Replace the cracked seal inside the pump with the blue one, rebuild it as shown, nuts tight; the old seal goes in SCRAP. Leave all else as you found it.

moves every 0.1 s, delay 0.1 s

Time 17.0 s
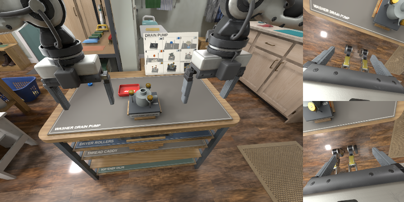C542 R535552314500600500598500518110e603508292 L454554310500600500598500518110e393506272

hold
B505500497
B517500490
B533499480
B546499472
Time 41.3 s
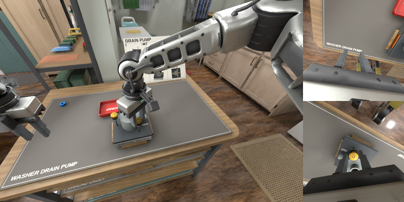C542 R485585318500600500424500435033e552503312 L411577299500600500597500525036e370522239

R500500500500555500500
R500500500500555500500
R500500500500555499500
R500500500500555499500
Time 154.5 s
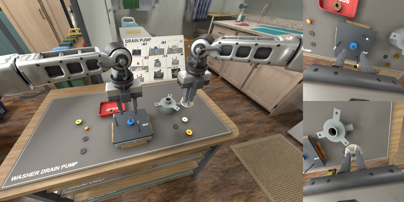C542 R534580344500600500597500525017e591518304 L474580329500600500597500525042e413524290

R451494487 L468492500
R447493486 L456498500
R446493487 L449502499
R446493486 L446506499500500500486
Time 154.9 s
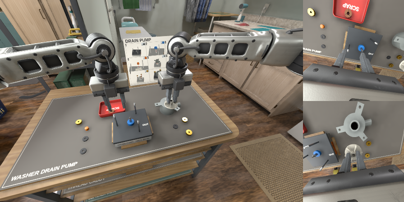C542 R512577339500600500597500525017e576517311 L459577329500600500597500525042e400524283

R446493486e456492510 L447511499
R447493486 L449517499
R448493487 L452523500
R454495488 L458531500
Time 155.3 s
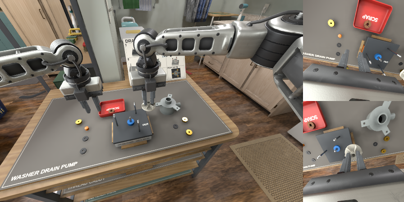C542 R489574333500600500597500525017e556514315 L436582328500600500597500525028e388528273

R464500491 L468538500
R477508494 L479538500e494513492
R489519497 L489531500e498508497
R497525499 L496522500
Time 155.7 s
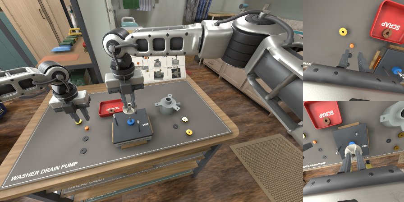C542 R475576329500600500597500525017e546516315 L424598328500600500597500525028e385533269

R500524500 L499513500
R500520500 L500506500
R500516500
R500512500
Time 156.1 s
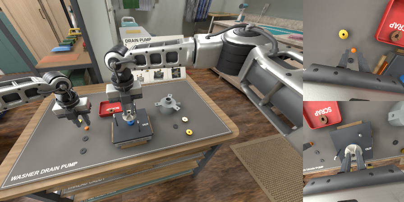C542 R475586329500600500597500525017e545521315 L423603328500600500597500525028e385535269

R501508500
R501505500
hold
hold
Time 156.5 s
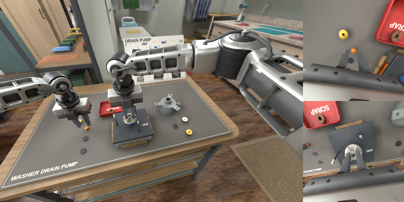C542 R475589329500600500597500525017e545522316 L423603328500600500597500525028e385535269

hold
R500503500 L500505500
R500506500 L500510500
R499508500 L500515500
R499509500 L500516500
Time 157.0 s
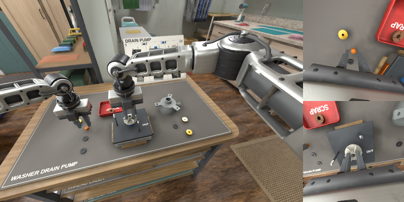C542 R475591329500600500597500525017e545523316 L423606328500600500597500525028e385536269

R500507500 L500513500
R500504500 L500507500
L500503500
hold
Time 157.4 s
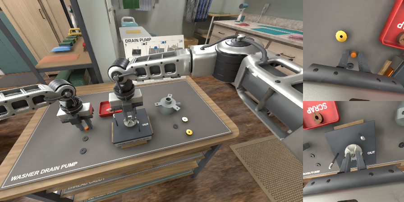C542 R475593329500600500597500525017e545524316 L423610328500600500597500525028e386538269

hold
L501500500500500500472
hold
L500500500
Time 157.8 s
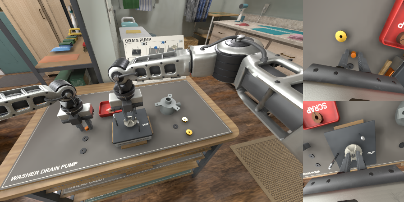C542 R475593329500600500597500525017e545524316 L424610328500600500597500525015e386538269

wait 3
L500499500
L500496500
L500491500
L500487500
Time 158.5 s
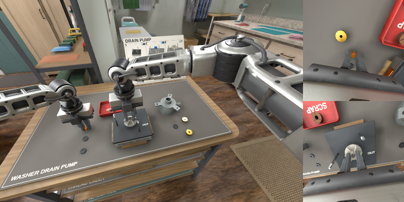C542 R475593329500600500597500525017e545524316 L424609328500600500597500525015e386537269

L500485500
L500488500
L500493500
L500497500
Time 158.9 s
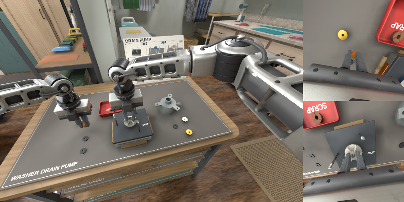C542 R475593329500600500597500525017e545524316 L424604328500600500597500525015e385535269

hold
hold
R500500500500500500511
hold
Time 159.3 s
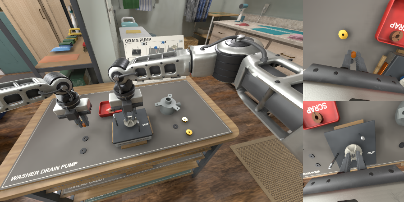C542 R475593329500600500597500525018e545524316 L424603328500600500597500525015e385535269

hold
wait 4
R500495500
R500488500 L500499500
R500478500 L500495500
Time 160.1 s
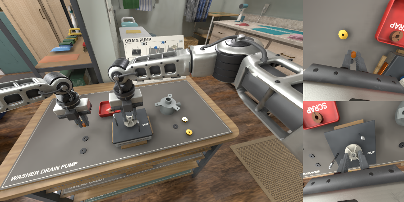C542 R475592329500600500597500525028e545523316 L424603328500600500597500525015e385535269

R501471500 L501489500
R501472500 L503478500
R503477502 L507469500
R511484508 L517463500
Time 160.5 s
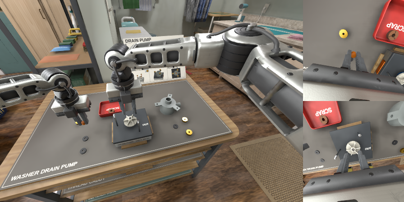C542 R475580329500600500597500525028e546517315 L425596328500600500597500525015e385532269

R521490515e516493500 L528462500
R532495522e524496500 L537467500
R539498528500500500522e530499499 L544474501
R543501530 L548482501
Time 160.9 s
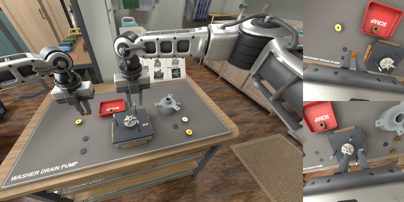C542 R486576336500600500597500525028e556516315 L437581328500600500597500525015e391526276

R543502531 L550487500
R543505531 L551492500
R543508530 L551496501
R540513528 L547500501e531496518
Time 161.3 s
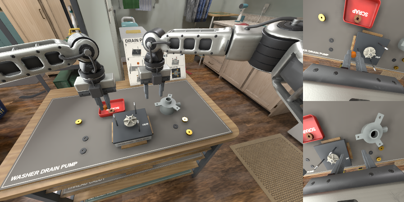C542 R505578350500600500597500525050e568518314 L459576329500600500597500525015e405524286

R535517525 L540503500
R524520517 L526509500
R514520510 L515515500
R506514505 L506521500
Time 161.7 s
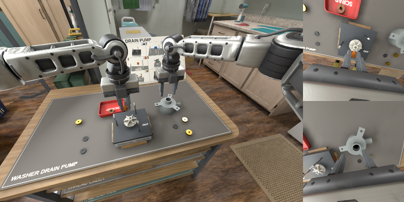C542 R518586359500600500597500525050e573523313 L474579329500600500597500525015e413525290

R502508502 L501524500
L500522500
L500516500
L500510500
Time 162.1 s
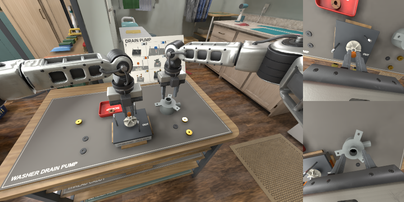C542 R519589360500600500597500525050e573524313 L475588329500600500597500525015e414529291

L500507500
hold
hold
hold
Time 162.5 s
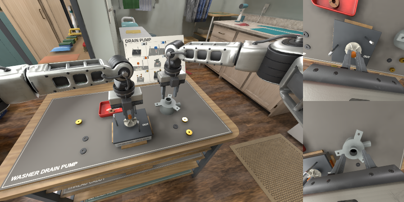C542 R519589360500600500597500525050e573524313 L475591329500600500597500525015e414530291

L500500500
hold
R500503499 L500502500
R500507499 L500505500
R500513500 L500506500
R500517500 L500506500
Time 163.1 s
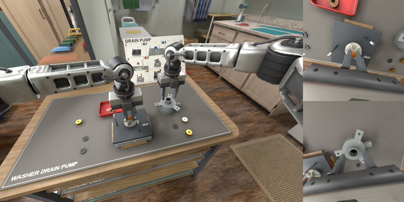C542 R519592360500600500597500525050e573525313 L475592329500600500597500525015e414531291

R500516500 L500507500
R500511501
R500506500 L500505499
L500502499
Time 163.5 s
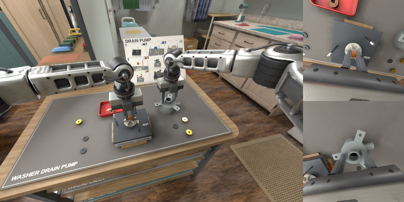C542 R519597360500600500597500525050e572528314 L475592329500600501597500525015e414531291

R500501501500500500460 L500500499
R500500501500500500460 L500498499
R500499500500500500465 L500497499
hold
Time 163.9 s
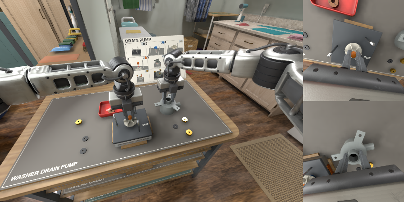C543 R519597360500600500597500525033e572528313 L475592329500600500597500525015e414531290

R500497499
R500493499
R500488500
R500485500
R500485499
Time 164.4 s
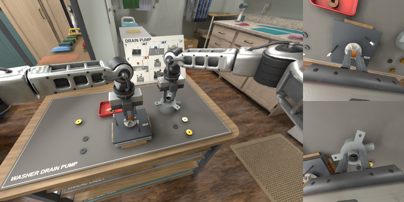C543 R519593360500600500597500525033e573526313 L475592329500600500597500525015e414531290

R500489499
R500494500
hold
hold
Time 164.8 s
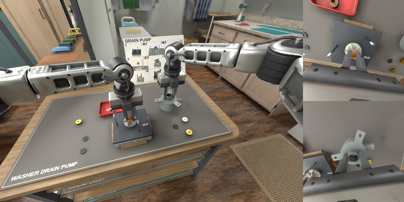C543 R519590360500600500597500525033e573525313 L475592329500600500597500525015e414531290

hold
L500498499
L500499499500500500513
hold
hold
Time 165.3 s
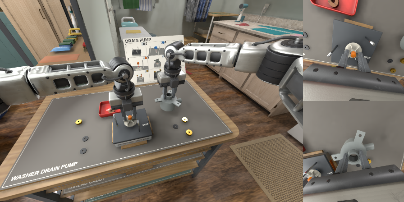C542 R519590360500600500597500525033e573525313 L475592329500600500597500525028e414531291

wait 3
L500499500
L500495500
R500499500 L500488500
R500494500 L500478500
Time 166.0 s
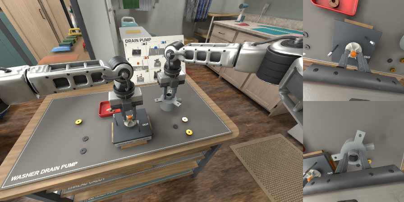C542 R519590360500600500597500525033e573525313 L475590329500600500597500525028e414529291

R499487499 L499471500
R497475497 L497473499
R493465495e498479498 L492480498
R484459489e493477499 L479487494
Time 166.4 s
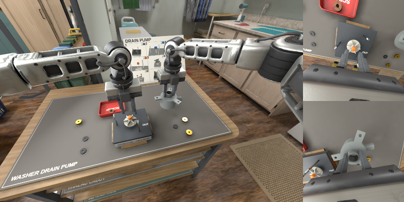C542 R518582359500600500597500525033e573519313 L474579329500600500597500525028e412524290

R475458483 L466493491
R467463477 L455499488
R462472473 L449503487499500500506
R458481470 L448508486
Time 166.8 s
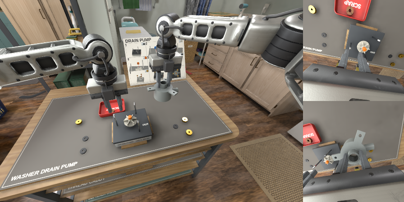C542 R506565351500600500597500525033e566511313 L458577324500600501597500525028e397524281

R456488469 L449513487
R456494469 L451521488e468508468
R456498469 L456528489e473510470
R460503472 L465535491e482511477
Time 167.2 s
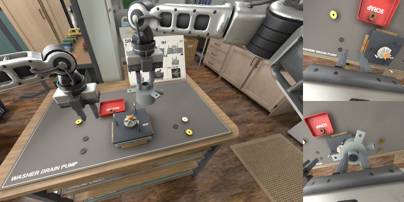C542 R487562337500600500597500525033e553509314 L437585319500600500597500525034e383529267

R468509478 L475540493
R480517487e484503500 L485535496
R491525494 L493528498
R498530498 L498518500
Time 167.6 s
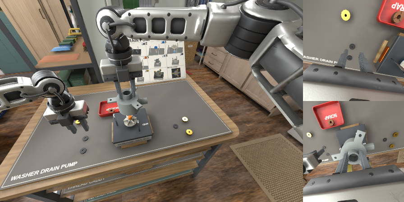C542 R475566329500600500597500525033e546510314 L427599316500600500597500525034e380533263

R500532500 L500510500
R500526500 L500504500
R501518500
R500511500
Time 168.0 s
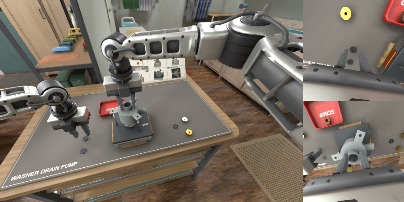C542 R475579329500600500597500525033e545516315 L427603316500600500597500525034e381534263

R500507500
R500503500
hold
hold
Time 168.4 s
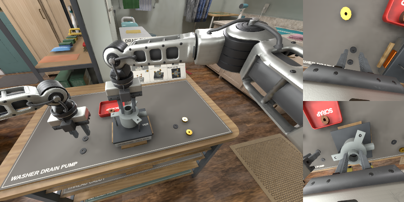C542 R475581329500600500597500525033e545517315 L427603316500600500597500525034e381534263

R500503500 L500504500
R500507500 L500510499
R500508500 L500515499
R500506500 L500516500
